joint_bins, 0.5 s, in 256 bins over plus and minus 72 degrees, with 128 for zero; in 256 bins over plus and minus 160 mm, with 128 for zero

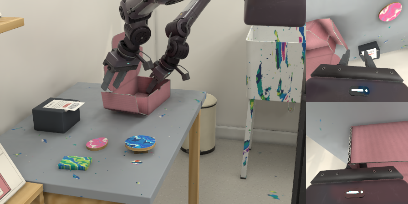R joints 70 31 -113 95 -39 -52 144, 514 -118 23, 56 -8 -82, 8 100 -4, 12. L joints 85 59 -108 112 -46 -30 111, 522 223 144, 49 -6 -87, 34 93 13, 43. Torso joints 812. Base. Camera -66 1453 576, 32 -88 -34, -94 -34 -2

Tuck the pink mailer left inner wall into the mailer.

128 128 128 129 127 128 128 21 113 113 124 118 154 110 146 99 126 128 128 128
